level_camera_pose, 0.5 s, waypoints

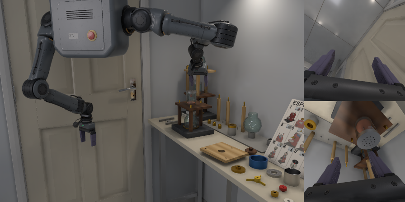R 263 267 1588, 18 88 44, -93 0 38, 71. L -393 611 1601, 0 100 0, -74 0 67, 94. Base. Camera 1357, 0 22 97, 100 2 0
R566567647518588544407500538071 L402653650500600500426500567094 B500500500

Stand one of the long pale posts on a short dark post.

R592574656515591537407500538035
